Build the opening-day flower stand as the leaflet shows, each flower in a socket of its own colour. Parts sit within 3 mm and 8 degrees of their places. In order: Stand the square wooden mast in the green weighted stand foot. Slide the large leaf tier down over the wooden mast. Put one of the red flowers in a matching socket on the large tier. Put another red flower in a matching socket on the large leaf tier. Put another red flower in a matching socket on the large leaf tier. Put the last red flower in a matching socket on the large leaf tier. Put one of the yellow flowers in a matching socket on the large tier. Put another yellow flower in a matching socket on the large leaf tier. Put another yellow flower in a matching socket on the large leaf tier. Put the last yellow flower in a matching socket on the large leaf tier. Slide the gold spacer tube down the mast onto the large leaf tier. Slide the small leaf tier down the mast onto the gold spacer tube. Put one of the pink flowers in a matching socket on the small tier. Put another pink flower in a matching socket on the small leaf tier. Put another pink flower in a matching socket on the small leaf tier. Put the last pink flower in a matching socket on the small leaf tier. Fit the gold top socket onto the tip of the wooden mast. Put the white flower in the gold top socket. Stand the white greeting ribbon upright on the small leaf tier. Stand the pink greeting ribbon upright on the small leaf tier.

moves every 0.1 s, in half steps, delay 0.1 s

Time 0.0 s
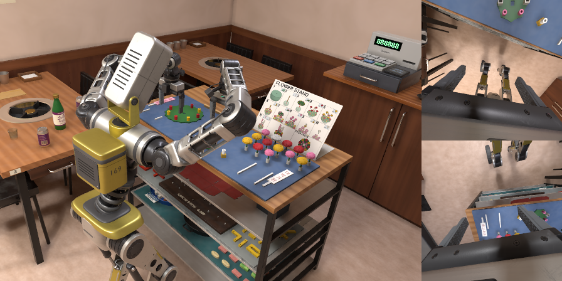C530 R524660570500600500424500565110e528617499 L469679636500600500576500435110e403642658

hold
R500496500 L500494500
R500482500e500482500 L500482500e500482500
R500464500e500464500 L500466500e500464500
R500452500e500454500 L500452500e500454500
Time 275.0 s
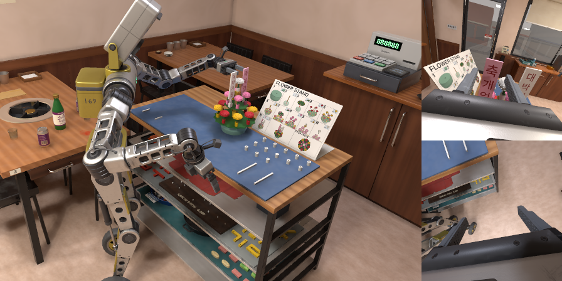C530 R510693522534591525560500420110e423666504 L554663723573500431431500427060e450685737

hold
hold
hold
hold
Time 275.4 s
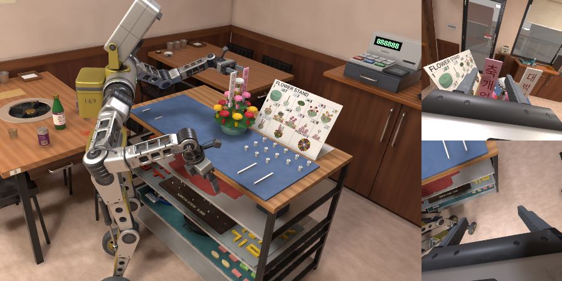C530 R510693522534591525560500420110e423666504 L554663723573500431431500427060e450685737

L493500506
L485500514
L469498527
L454498535500500500510
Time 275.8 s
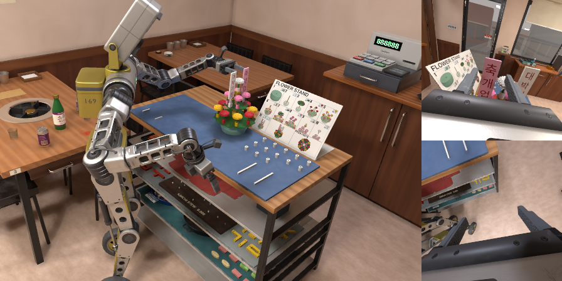C530 R510693522534591525560500420110e423666504 L552662725573500431431500427060e449685738

L436490537
L425486531
L431490523
L446498516
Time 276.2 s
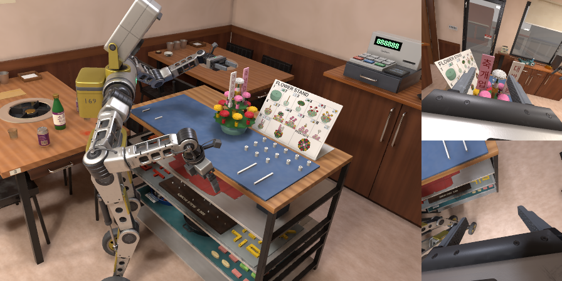C530 R510693522534591525560500420110e423666504 L538660732573500432432500427070e438687744

L469508509
L487516505
hold
hold
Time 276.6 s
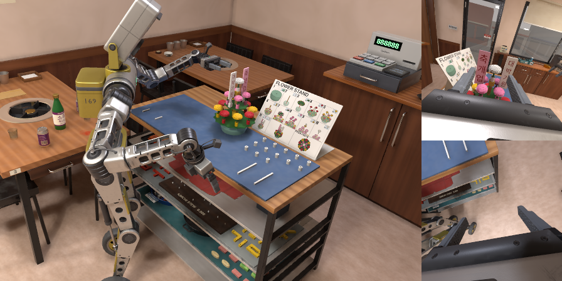C530 R510693522534591525560500420110e423666504 L533662734573500431431500427070e432689745

hold
hold
hold
hold
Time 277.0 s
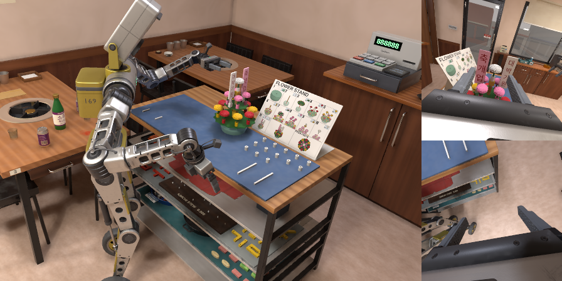C530 R510693522534591525560500420110e423666504 L533662734573500431431500427070e432690745

hold
hold
hold
hold
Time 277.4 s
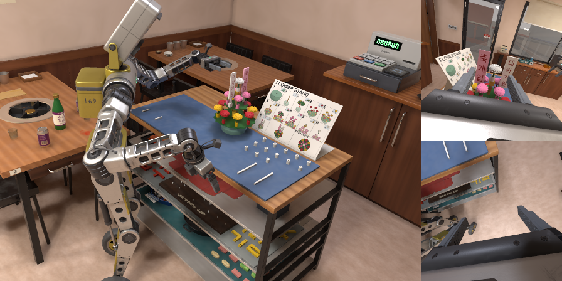C530 R510693522534591525560500420110e423666504 L533662734573500431431500427070e432690745

done
